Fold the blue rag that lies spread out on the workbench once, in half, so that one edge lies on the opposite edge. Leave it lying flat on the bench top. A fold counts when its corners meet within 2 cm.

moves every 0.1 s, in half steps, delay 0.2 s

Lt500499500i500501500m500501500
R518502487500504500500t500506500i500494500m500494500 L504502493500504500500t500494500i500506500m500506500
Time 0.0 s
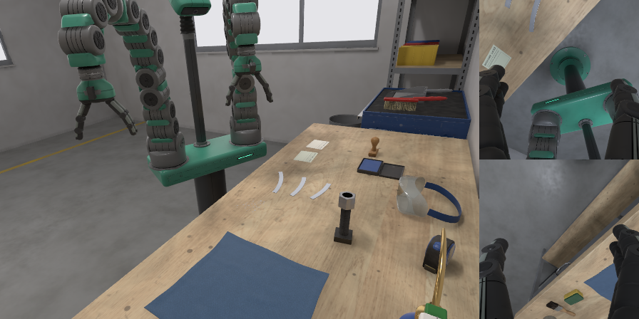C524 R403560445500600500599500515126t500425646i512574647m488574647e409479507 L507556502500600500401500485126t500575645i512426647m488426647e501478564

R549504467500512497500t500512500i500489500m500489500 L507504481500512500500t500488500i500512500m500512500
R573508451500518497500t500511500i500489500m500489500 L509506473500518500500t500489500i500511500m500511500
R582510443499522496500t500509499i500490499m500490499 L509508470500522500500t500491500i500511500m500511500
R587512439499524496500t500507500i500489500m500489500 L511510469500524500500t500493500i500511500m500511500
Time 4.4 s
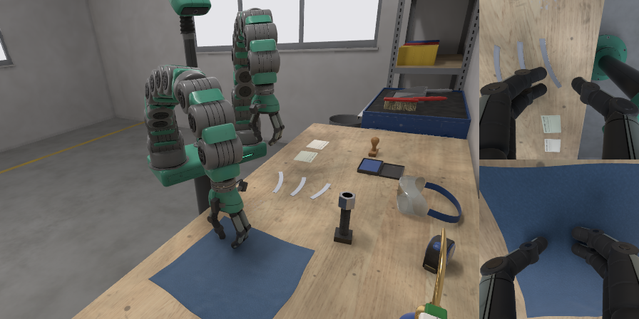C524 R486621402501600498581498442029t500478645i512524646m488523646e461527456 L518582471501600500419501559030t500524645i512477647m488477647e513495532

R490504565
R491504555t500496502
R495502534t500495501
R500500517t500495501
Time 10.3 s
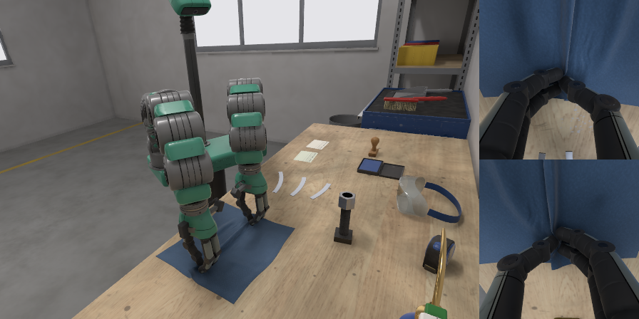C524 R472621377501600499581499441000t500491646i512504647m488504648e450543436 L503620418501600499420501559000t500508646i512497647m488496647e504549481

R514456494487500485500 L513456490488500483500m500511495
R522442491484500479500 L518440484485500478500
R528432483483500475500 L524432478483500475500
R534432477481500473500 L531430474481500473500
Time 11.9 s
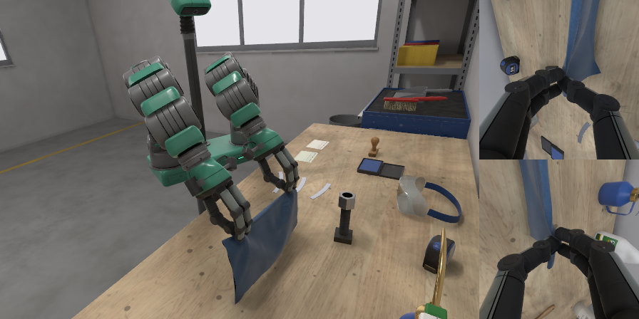C524 R495587361546582466566443451000t500492646i512503647m488504647e442526444 L525587401546582466434557549000t500507646i512498647m488497647e495538487

hold
L501502499
hold
hold
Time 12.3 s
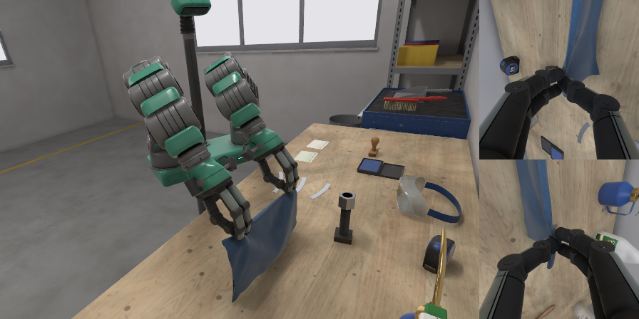C524 R495587361546582466566443451000t500492646i512503647m488504647e442526444 L525587401546582466434557549000t500507646i512498647m488497647e495538487

hold
hold
hold
hold
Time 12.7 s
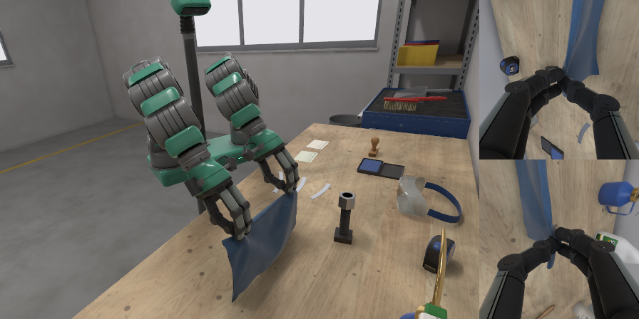C524 R495587361546582466566443451000t500492646i512503647m488504647e442526444 L525587401546582466434557549000t500507646i512498647m488497647e495539487

hold
hold
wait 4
R492512506501500504500 L492512509503500503500
R480526515504500507500 L479526516503500506500
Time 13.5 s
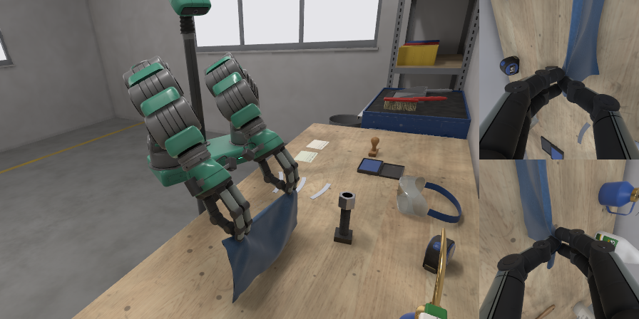C524 R495587361546582466566443451000t500492646i512503647m488504647e442526444 L525587401546582466434557549000t500507646i512498647m488497647e495539487

R464532526 L464532526503500506500
R448532536 L448528536
R439524544497500497500 L439526544499500499500
R434522548497500494500 L434522548497500494500
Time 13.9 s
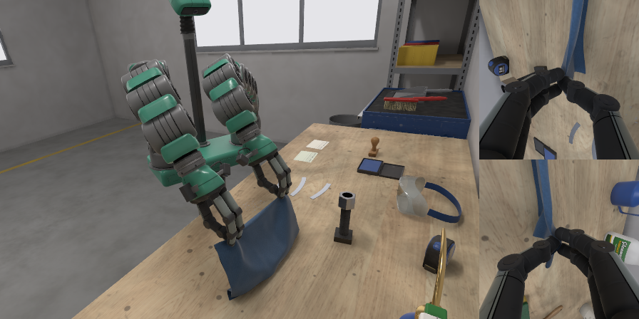C524 R489592365544584467567445450000t500492646i512503647m488504647e441524446 L520593405544584468432554550000t500507646i512498647m488497647e493535490

R436522546497500494500 L436524549497500494500
R440532545497500497500 L439530546496500496500
R444540543 L441540544499500499500
R446550539 L446548539
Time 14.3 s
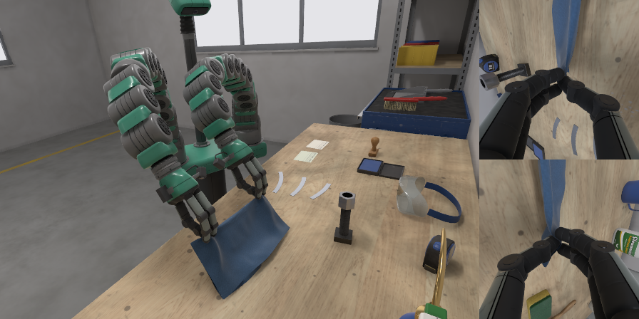C524 R476598375547581465565441452000t500492646i512503647m488504647e428518455 L506598415547581465435558548000t500507646i512498647m488497647e482528500

R450554535503500503500 L453554538503500503500
R451556533 L453556535
R451558536504500504500 L450558535503500503500
R450554535503500506500 L450552535504500504500
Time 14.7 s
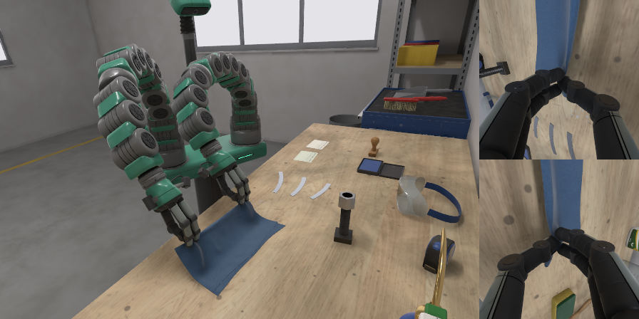C524 R464609383547581465565442452000t500492646i512503647m488504647e417518459 L495609424546581465434558548000t500507646i512498647m488497647e472528506

R454538533 L454538533504500504500
R461522532503500503500 L460522530503500503500
R468508522503500503500 L468510525503500503500
R478502515 L478504517
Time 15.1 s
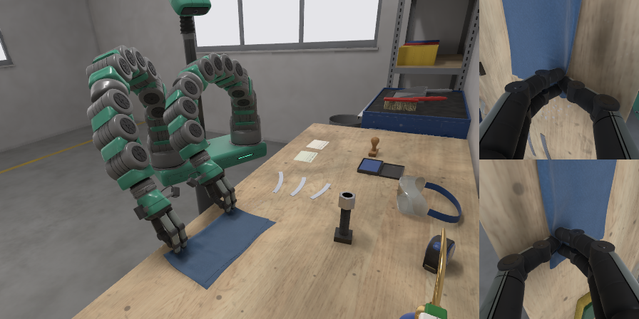C524 R453619392545583467567444451000t500492646i512503647m488504647e407522462 L483619432545583467433556549000t500507646i512498647m488497647e462532510

R486500509 L486502509
R494500503501500501500
hold
hold
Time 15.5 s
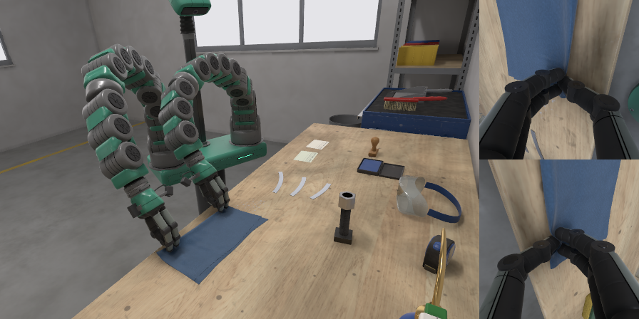C524 R450620394544584468567445450000t500492646i512503647m488504647e404521463 L480620434544584468433555550000t500507646i512498647m488497647e460531512

hold
hold
hold
L500498500
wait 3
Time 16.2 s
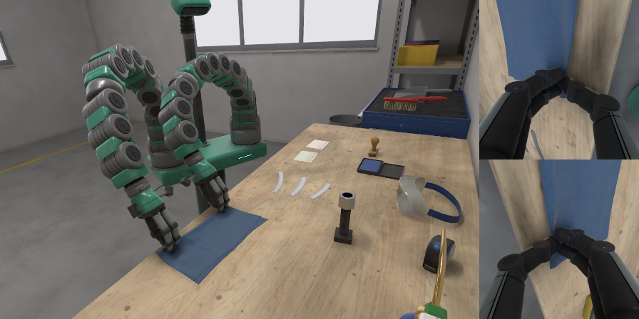C524 R450620394544584468568446450000t500492646i512503647m488504647e405521463 L480620434544584468433555550000t500507646i512498647m488497647e460531512

R499494501t500512494i500492496m500490495 L500494500t500488494i500508496m500509496
R499486501t500502497i500502498m500501498 L499488501t500499497i500497498m500498498
R496478501t500489499i500515500m500514499 L496478501t500512499i500484499m500485499
R496470501t500484500i500519500m500518500 L497468503501500501500t500517500i500479500m500482500
R491452497504500507500t500484501i500518501m500517501 L499452510506500508500t500516501i500481501m500482501
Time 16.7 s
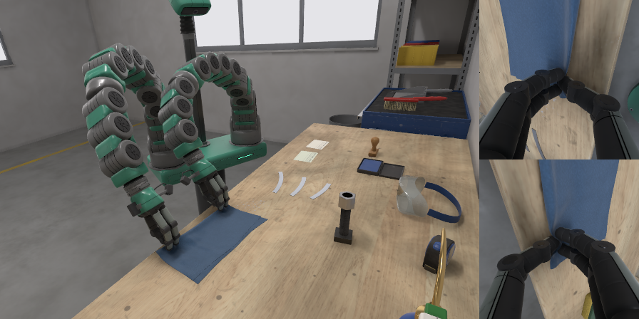C524 R450618394544584468568446450000t500492645i512505646m488505646e405519464 L480618434544584468433555550000t500508645i512496646m488496646e460530512

R489436492512500517500t500492500i500510500 L503436514510500515500t500508501i500490501
R488418486517500522500t500497500i500504500m500504500 L512418514516500521500t500503500m500495500
R491412486520500525500 L517408511520500525500m500499500
R498418479517500525500 L521418507520498525500
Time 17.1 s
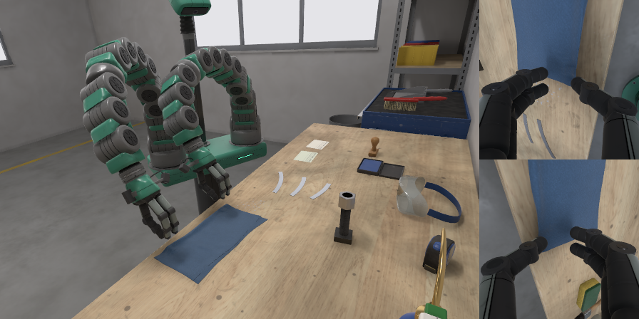C524 R448608394539587471570451448029t500476645i512523647m488522647e409513466 L479608436539587471430548552029t500524646i512477647m488478647e464523514

R505432474516500521500 L526434505517498522500
R507442473515500520500 L526442502515500520500
R509450473515500520500 L525448500514500517500
R512456476513500515500 L527456495513500515500
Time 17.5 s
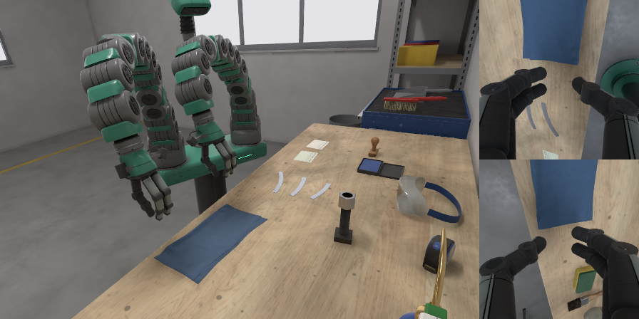C524 R447591390523596483577471443031t500475645i512523647m488523647e422506462 L483591438522596483423528557031t500525645i512477647m488477647e478512512

R507478484509500508500 L517476497
R501492493503500503500 L507494498504500504500
L499500499
hold
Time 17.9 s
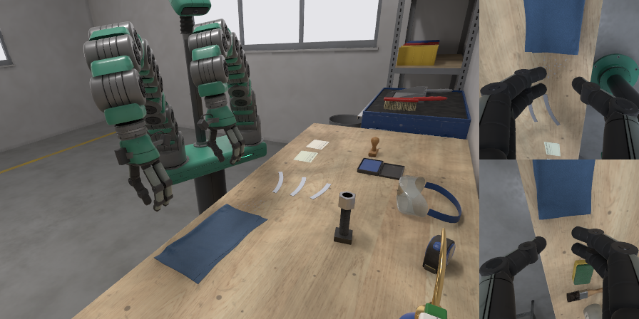C524 R448582385512599491580485441031t500475645i512523647m488523647e428510453 L488582439512599491421515559031t500525645i512477647m488477647e487511507

L501502499
L517518483501504501500
L535536464503508503500
L546556452504510504500
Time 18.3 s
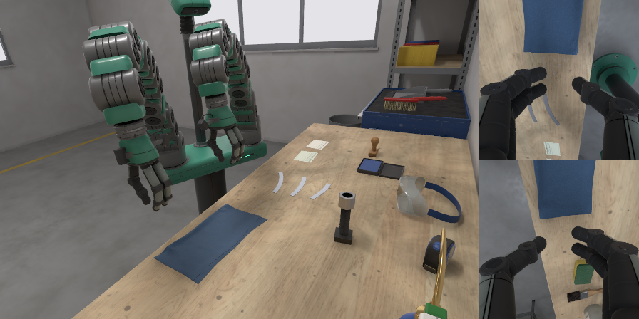C524 R448582385512599491580486441031t500475645i512523647m488523647e428511453 L488582438511599492421514559031t500525645i512477647m488477647e489513505

L549568452506512506500
L544576454506512508500
L540580461506508508500
L533586468507504510500
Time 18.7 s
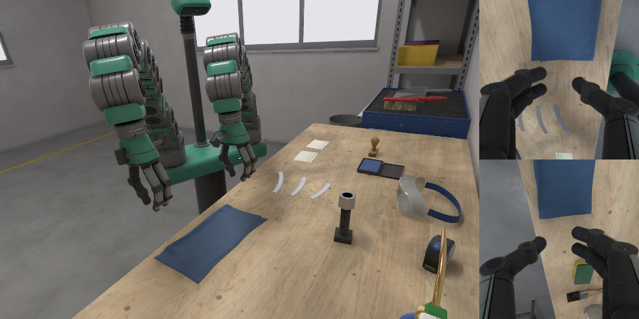C524 R448582385512599491580485441031t500475645i512523647m488523647e428511453 L498595428507600495425508566031t500525645i512477647m488477647e497527493

L526590475509502511500
L520576485506502508500
L511560491506502506500
L506536497503500503500
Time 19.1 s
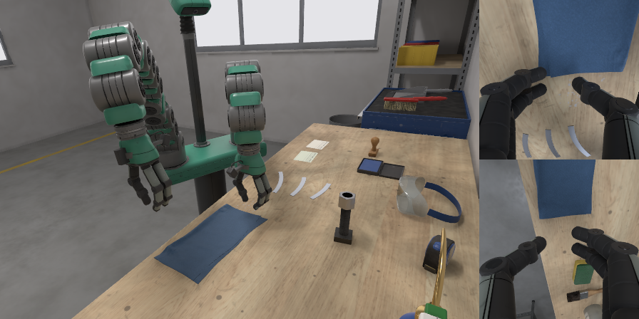C524 R448582385512599491580485441031t500475645i512523647m488523647e428511453 L504611422500600500427500568031t500525645i512477647m488477647e503541485

L501522499
L499510501
L499504501
hold
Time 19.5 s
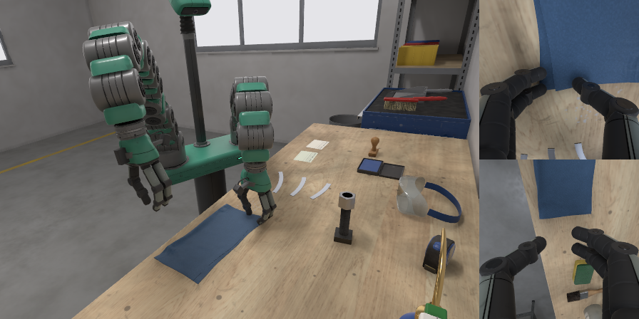C524 R448582385512599491580486441031t500475645i512523647m488523647e428511453 L505620421497600503427496569031t500525645i512477647m488477647e505548482

hold
Lt500494500
Lt500496501
Lt500495501
Lt500494501
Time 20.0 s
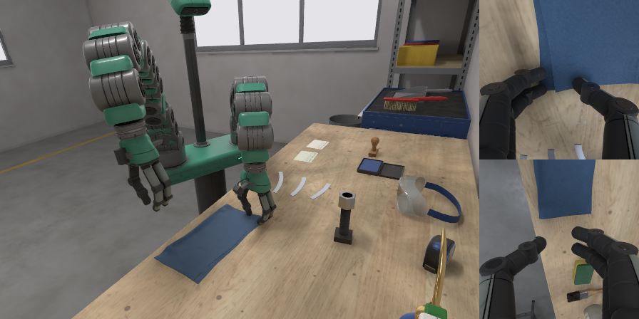C524 R448582385512599491580486441031t500475645i512523647m488523647e428511453 L505620421498600503427496569030t500524645i512477647m488477647e505547482

Lt500493500
Lt500492499
Lt500491498
hold
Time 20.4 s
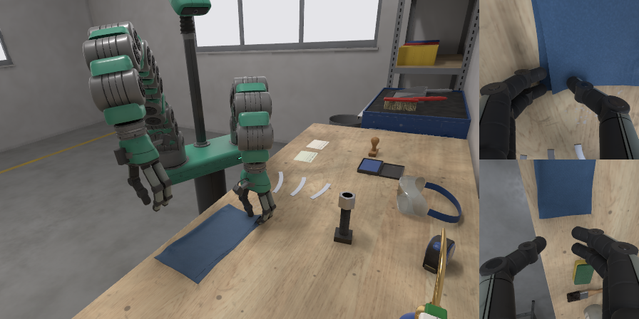C524 R448582385512599491580486441031t500475645i512523647m488523647e428511453 L505620421497600503427496569023t500517647i512477647m488477647e505547482

hold
hold
L500502500493500493500t500499500e476476516
L499502501486500486500e461452532
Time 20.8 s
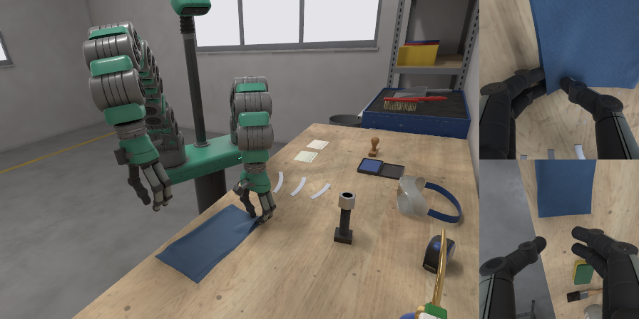C524 R448582385512599491580486441031t500475645i512523647m488523647e428511453 L505620421497600503427496569015t500509645i512477647m488477646e505547482

L496500504483500481500
R500500500 L496498504480500478500
L497498503484500482500
R500500500 L499498501491500492500
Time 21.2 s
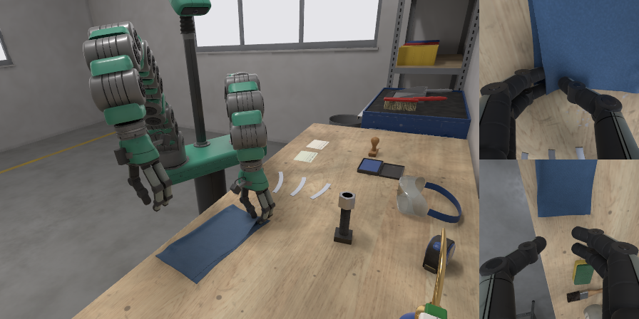C524 R448582385512599491580486441031t500475645i512523647m488523647e428511453 L505621421506600495427508568013t500507644i512477647m488477647e499540487

L500500500
hold
R500500500
hold
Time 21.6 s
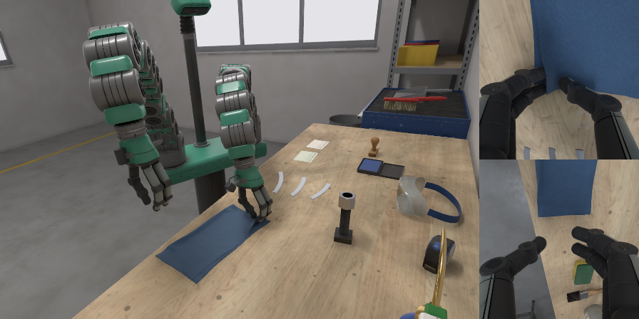C524 R448582385512599491580486441031t500475645i512523647m488523647e428511453 L505620422514598487428519567013t500507644i512477647m488477647e496535492

L499500501496500496500
L499500501488502486500
L497500503483502481500
L496498504481500479500
L499500504484500485500
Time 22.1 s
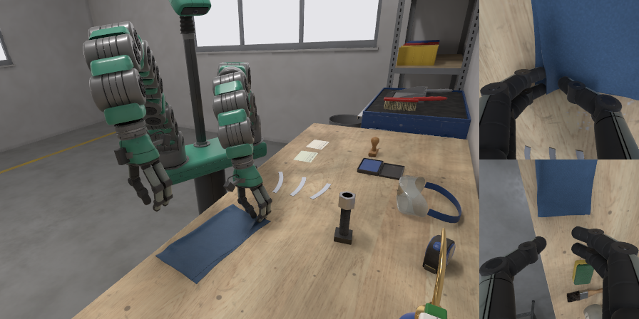C524 R448582385512599491580486441031t500475645i512523647m488523647e428511453 L505620422518597483430525567013t500507645i512477647m488477647e494533494

L500500500
L500502500499500499500
hold
L500500500
